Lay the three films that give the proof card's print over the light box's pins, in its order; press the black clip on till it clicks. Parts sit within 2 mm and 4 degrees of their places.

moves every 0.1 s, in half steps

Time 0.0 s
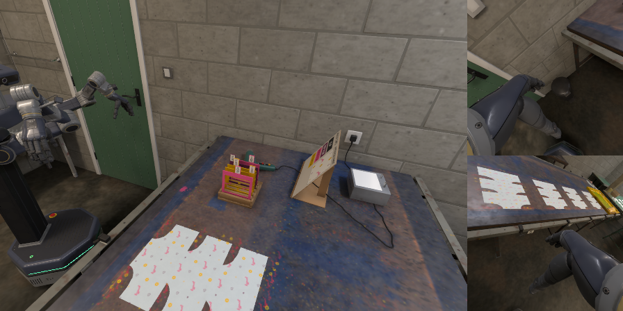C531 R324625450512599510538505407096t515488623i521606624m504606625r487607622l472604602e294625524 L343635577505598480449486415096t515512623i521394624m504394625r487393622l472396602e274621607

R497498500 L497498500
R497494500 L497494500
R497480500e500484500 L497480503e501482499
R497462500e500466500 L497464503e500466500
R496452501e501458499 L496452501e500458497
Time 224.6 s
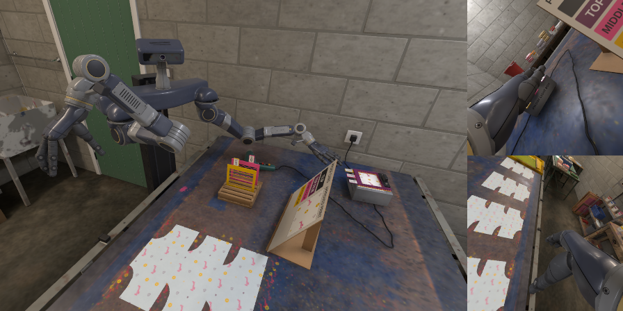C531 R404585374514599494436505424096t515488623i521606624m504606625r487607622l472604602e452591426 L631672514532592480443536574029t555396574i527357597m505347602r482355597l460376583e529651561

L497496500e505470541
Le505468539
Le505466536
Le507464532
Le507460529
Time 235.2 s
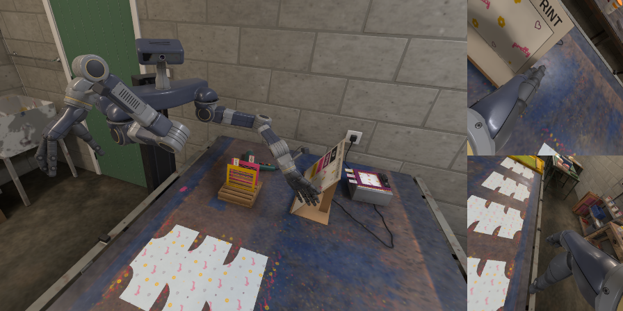C531 R404585374514599494436505424096t515488623i521606624m504606625r487607622l472604602e452591426 L580657423502547412425442467030t555396574i527357597m504346602r482355598l460376583e544622534

L524498545
L517498549m500500499e502500541
L513498550499502499500e502496544
L511498552
L511498552500504500500
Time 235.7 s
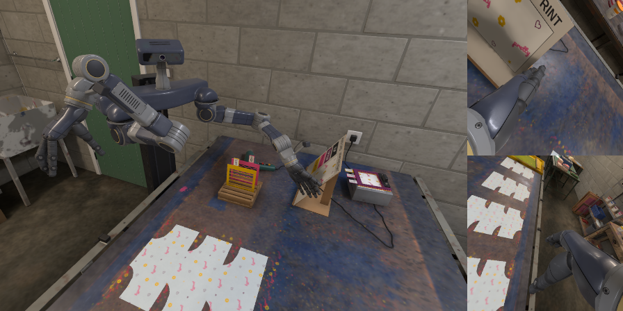C531 R404585374514599494436505424096t515488623i521606624m504606625r487607622l472604602e452591426 L584657436501547412424443468029t555396574i527357597m504347602r482355598l460376583e544623547

L510498550
L510500550501504499500m500498499
L508500549
L507498542500502500500m500499500e494498532
L505498527m500500499
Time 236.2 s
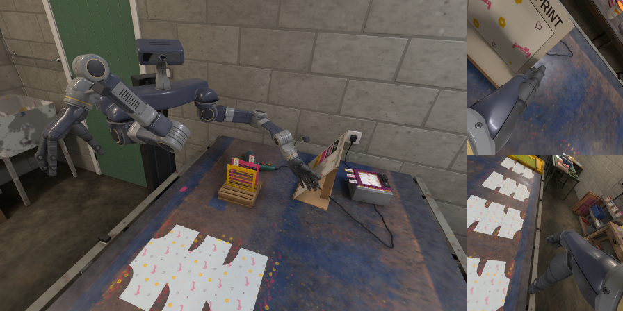C531 R404585374514599494436505424096t515488623i521606624m504606625r487607622l472604602e452591426 L587657448499547412423443470030t555396574i527357597m505346602r482355598l460376583e541624559

L501498513m500501501
Lm500503503
Lm500501500
Lm500501500
Lm500496494
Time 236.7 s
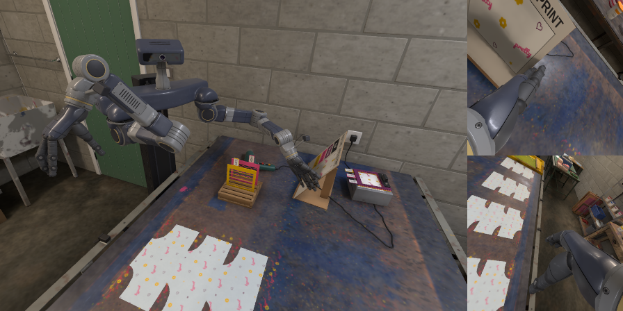C531 R404585374514599494436505424096t515488623i521606624m504606625r487607622l472604602e452591426 L587657450499547412423443470027t555396574i527357597m504352609r482355598l460376583e541624560

hold
L497498500
Li499499499
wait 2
L482488489
L466476480m500501500
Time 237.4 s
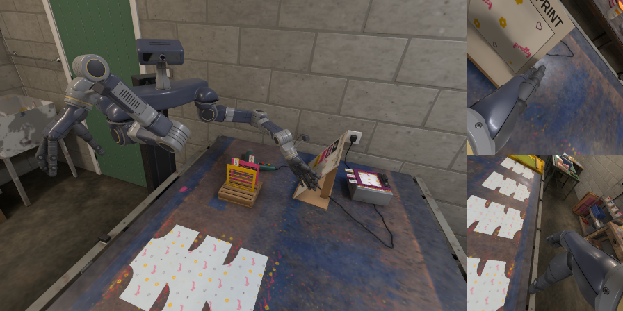C531 R404585374514599494436505424096t515488623i521606624m504606625r487607622l472604602e452591426 L586656448499547412423443470028t555396574i526356596m504350606r482355598l460376583e541624560

L450464480i501500501m500497496
L440452487e506474492
L434444489e508464491
L430442487e508464485
L433442482i500500499
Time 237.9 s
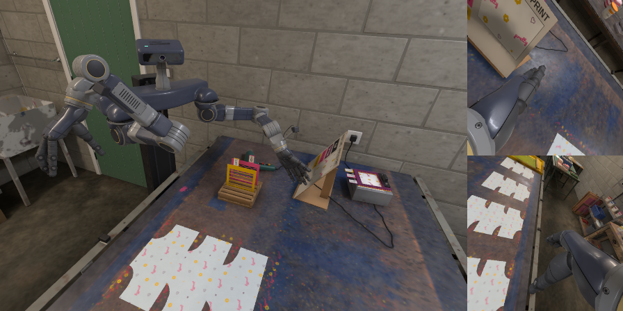C531 R404585374514599494436505424096t515488623i521606624m504606625r487607622l472604602e452591426 L570643444499547412423443470028t555396574i527356597m504350606r482355598l460376583e543616557

L442444477
L455456479i500500499
L467468484500502500500
L482482492i500500501
hold
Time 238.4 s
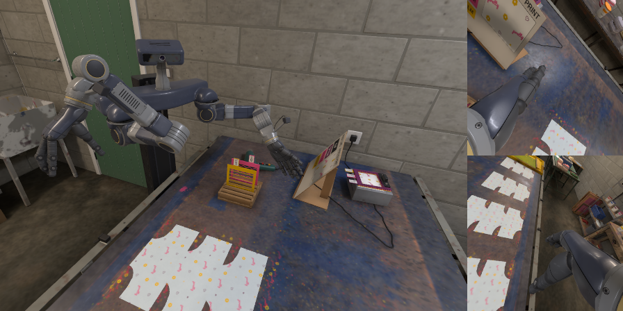C531 R404585374514599494436505424096t515488623i521606624m504606625r487607622l472604602e452591426 L559633439499547412423443470028t555396574i527356596m504350606r482355598l460376583e545611551

hold
hold
Li500499498
hold
Li500500499
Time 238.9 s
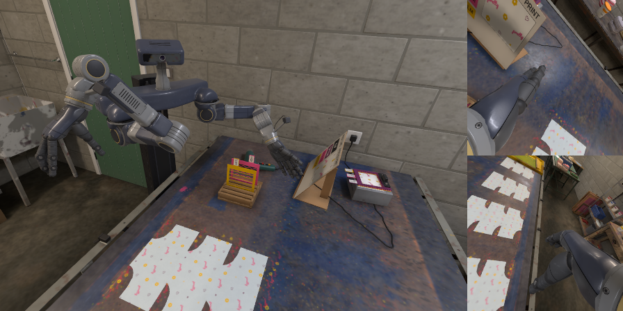C531 R404585374514599494436505424096t515488623i521606624m504606625r487607622l472604602e452591426 L559633439499547412423443471028t555396574i527356596m504350606r482355598l460376583e545611551

Li500501501
hold
hold
hold
hold
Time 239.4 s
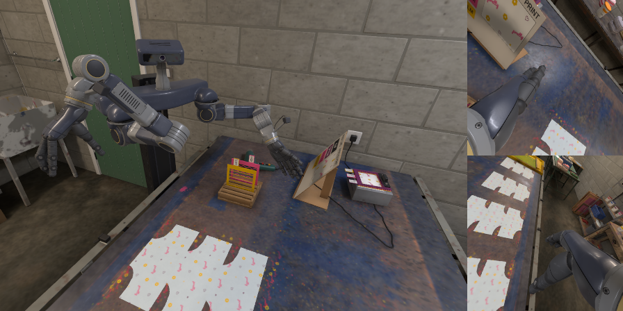C531 R404585374514599494436505424096t515488623i521606624m504606625r487607622l472604602e452591426 L559633439499547412423443471028t555396574i527357597m504350606r482355598l460376583e545611551

hold
hold
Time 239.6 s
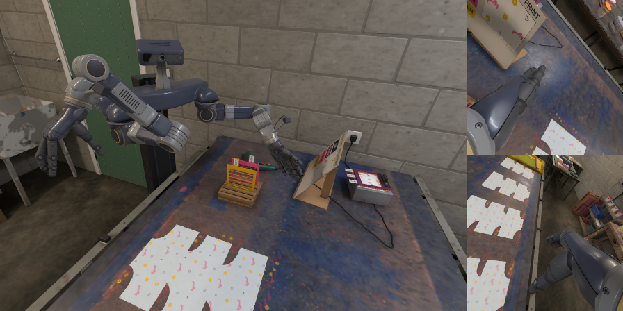C531 R404585374514599494436505424096t515488623i521606624m504606625r487607622l472604602e452591426 L559633439499547412423443471028t555396574i527357597m504350606r482355598l460376583e545611551

hold
hold
hold
hold
hold
hold
hold
hold
hold
hold
hold
hold
hold
hold
hold
hold
hold
hold
hold
hold
hold
hold
hold
hold
hold
hold
Lm500501500
Lm500497496
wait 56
Lm500501500
Lm500497496
hold
hold
hold
hold
hold
hold
hold
hold
hold
hold
hold
hold
hold
hold
hold
hold
hold
hold
hold
hold
hold
hold
hold
hold
hold
hold
hold
hold
hold
hold
hold
hold
hold
hold
hold
hold
hold
hold
hold
hold
hold
hold
hold
hold
hold
hold
hold
hold
hold
hold
hold
hold
hold
hold
hold
Lm500501500
done
